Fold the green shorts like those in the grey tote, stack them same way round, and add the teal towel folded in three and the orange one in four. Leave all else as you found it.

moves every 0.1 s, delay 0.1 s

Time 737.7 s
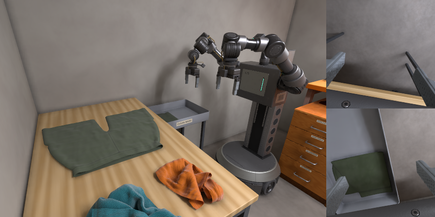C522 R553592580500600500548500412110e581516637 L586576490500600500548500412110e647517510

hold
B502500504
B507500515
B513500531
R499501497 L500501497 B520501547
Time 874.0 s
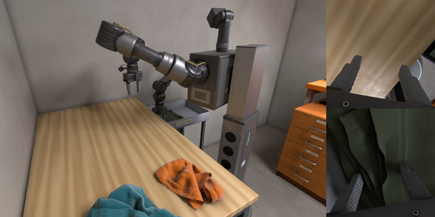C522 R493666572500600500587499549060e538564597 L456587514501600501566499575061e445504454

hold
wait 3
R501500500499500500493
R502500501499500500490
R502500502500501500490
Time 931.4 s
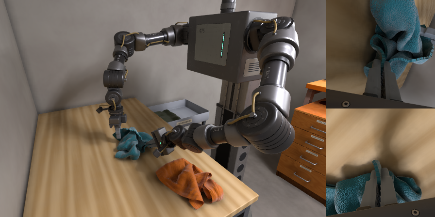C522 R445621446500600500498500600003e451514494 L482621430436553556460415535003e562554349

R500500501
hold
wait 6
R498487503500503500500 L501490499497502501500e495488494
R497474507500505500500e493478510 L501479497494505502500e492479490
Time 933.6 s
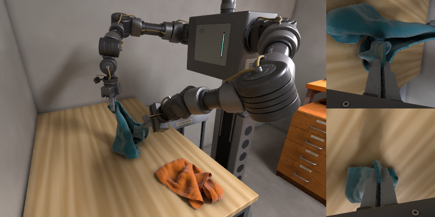C522 R438587458499600499525501597003e445489514 L480592426444563554487429569003e551523340

R490480512498509502500 L491479497488512506500e489475501
R489480513498509501500e499485518 L489478496489512507500e489473501
R488481513499509501500 L489479496489512506500e489473503
R487481513499509502500 L487479495489512506500e490473503
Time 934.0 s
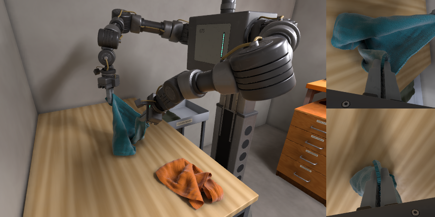C522 R434580462496600497535504593003e444486520 L477584425447566553503439579003e548515341

R486482513498509502500 L487479495489512507500
R486482513498509502500 L487480495489512507500
R486482514498509502500 L486480495488512507500
R486482514499509502500 L485480494488512506500
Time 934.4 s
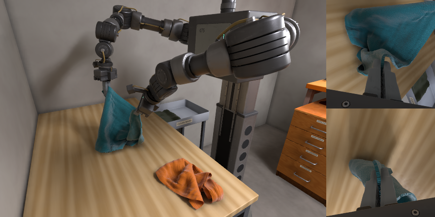C522 R428572468493600495548508588003e444480528 L471575423449569551524455586003e543503343

R485483513498509502500 L486481494489512506500
R486483512498509502500 L486481494489512507500
R486483512498509502500 L487481495489512507500
R486483512498509502500 L487481495489511507500
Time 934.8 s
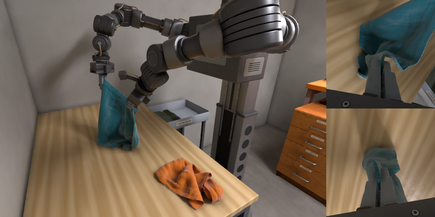C522 R422565473490599494558511581003e445477534 L465568421451573548542471586003e540494346

R487484512498509501500 L487482495490511506500
R487484512497508501500 L487482495491511506500
R487484512496508500500 L487482495491511506500
R487485511496508500500 L487482495491511506500
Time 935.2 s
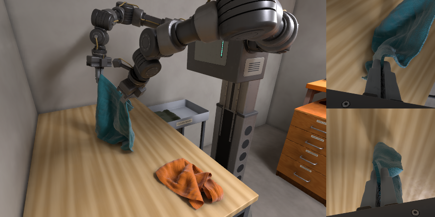C522 R417558478487599491566515573003e446475540 L460560419452575546557487581003e538487349

R487485511496507500500 L488483495492510505500
R486485511496507501500 L488483495492510505500
R486485510496508501500 L487483494492510505500e496481510
R486485510496508501500 L487484495491511506500
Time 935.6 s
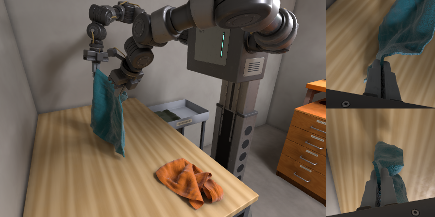C522 R412553482486598488572518567003e447474545 L455554417453576544567499574003e537482351

R486485510496507500500 L486484494491511506500
R486485510496507500500e504494511 L487484495492511506500
R486486510496508500500e503495509 L487485494492510505500
R486487510496508501500e503496510 L487485494492510505500
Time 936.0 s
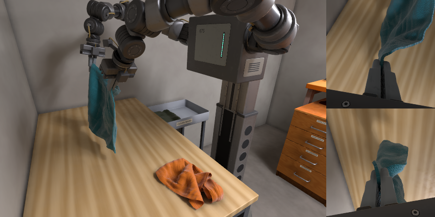C522 R406547487484597484579523557003e448472550 L449547415453578542578514561003e535475356

R485487510496508501500 L486485494491510505500
R486488509496507500500 L487486495492510505500
R491492506 L492491497495507504500
R497496503499502500500
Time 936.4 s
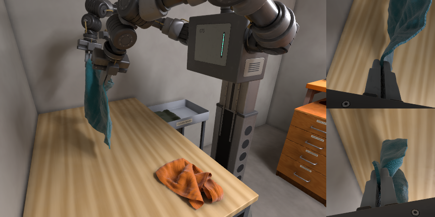C522 R400542491482596480584525547003e449471553 L444542412454579540584525548003e533470360

R500499500 L500499499
hold
hold
hold
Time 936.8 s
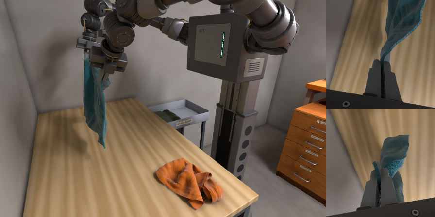C522 R400541491482596480585526546003e449471553 L443541412453579540584526547003e533470360

hold
L500500501
hold
hold
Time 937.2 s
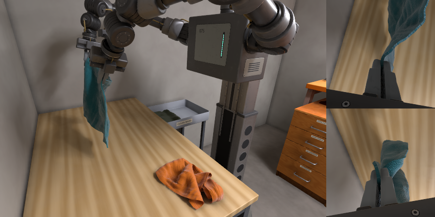C522 R400541491482596480585526546003e449471553 L443541412453579540584526547003e533470360

hold
hold
hold
hold
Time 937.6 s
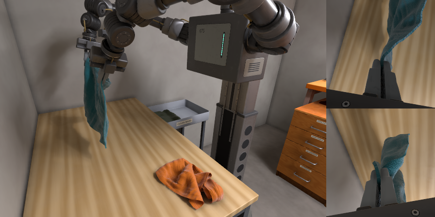C522 R400541491482596480585526546003e449471553 L443541412453579540584526547003e533470361

hold
hold
hold
hold
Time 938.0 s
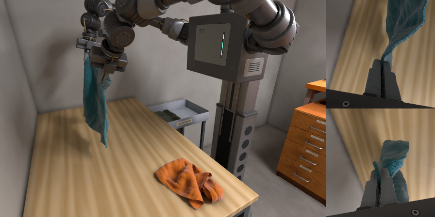C522 R400541491482596480585526546003e449471553 L443541412453579540584526547003e533470361

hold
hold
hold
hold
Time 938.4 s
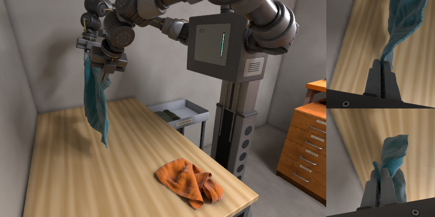C522 R400541491482596480585526546003e449471553 L443541412453579540584526547003e533470361

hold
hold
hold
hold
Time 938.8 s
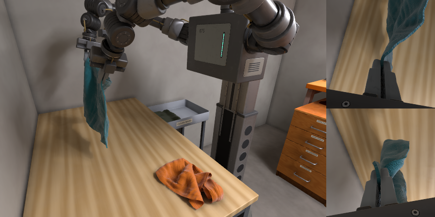C522 R400541491482596480585526546003e449471553 L443541412453579540584526547003e533470361

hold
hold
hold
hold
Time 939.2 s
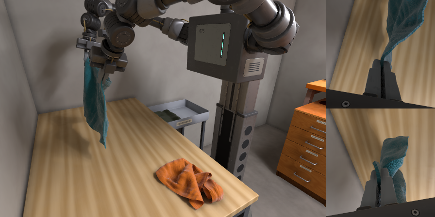C522 R400541491482596480585526546003e449471553 L443541412453579540584526547003e533470361

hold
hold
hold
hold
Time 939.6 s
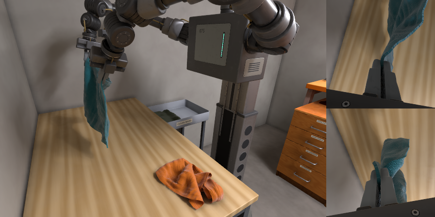C522 R400541491482596480585526546003e449471553 L443541412453579540584526547003e533470361

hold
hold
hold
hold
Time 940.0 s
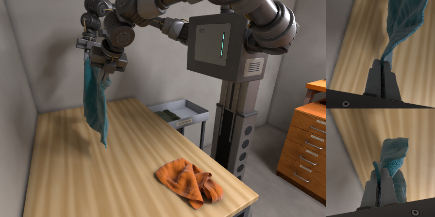C522 R400541491482596480585526546003e449471553 L443541412453579540584526547003e533470361

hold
R500500500
R498501501 L500501499
R497502503 L499502498499500500500
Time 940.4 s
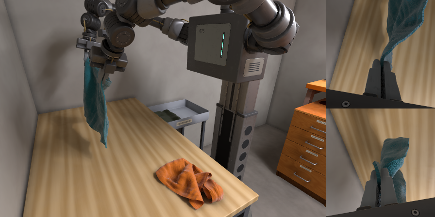C522 R400541491482596480585526546003e449471553 L443541412453579540584526547003e533470361

R496503503499500501500 L499502498
R496503504 L499502498499500501500
R496503504 L499502498
R496503503500500501500 L499502498
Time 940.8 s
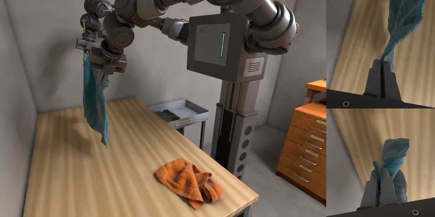C522 R398543492481596479584527546003e449472555 L443542411453579539584527547003e533471361

R496503503 L499502498
R496503503 L499502498500500501500
R496503503499501501500 L499502498
R496503503 L499502498
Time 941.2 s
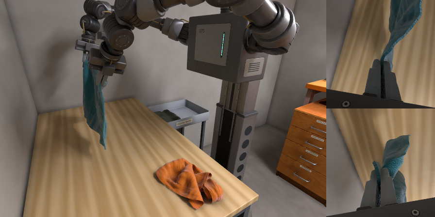C522 R396544494480596479584527547003e449473555 L442543411452579539584528547003e533472360

R496503504 L499502498499500501500
R496502504 L500502498
R496503503500500501500 L500502498
R496503503 L499502497
